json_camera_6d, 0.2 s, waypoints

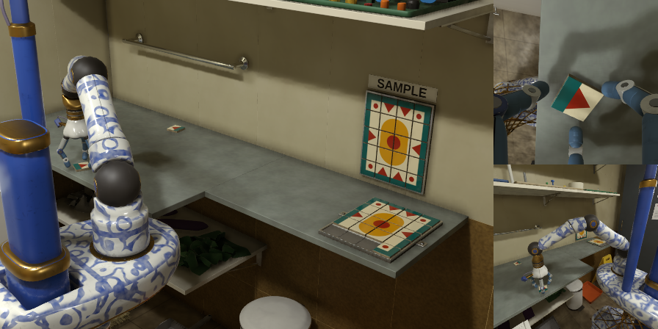R -540 -12 2094, 0 92 38, 89 -17 42, 68, tips 0 -42 147, 36 21 146, -36 21 147. Base. Camera 838, 1 -92 -39
{"arm": {"position": [-0.540, -0.012, 2.094], "rotation": [-0.458, -0.342, 0.820, 0.889, -0.175, 0.424], "gripper": 0.068, "thumb": [0.000, -0.042, 0.147], "index": [0.036, 0.021, 0.146], "middle": [-0.036, 0.021, 0.147]}, "base": [0.000, 0.000, 0.000]}

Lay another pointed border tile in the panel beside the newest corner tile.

{"arm": {"position": [-0.540, -0.001, 2.099], "rotation": [-0.459, -0.349, 0.817, 0.888, -0.174, 0.425], "gripper": 0.069, "thumb": [0.000, -0.043, 0.147], "index": [0.037, 0.021, 0.147], "middle": [-0.037, 0.021, 0.147]}, "base": [0.000, 0.000, 0.000]}
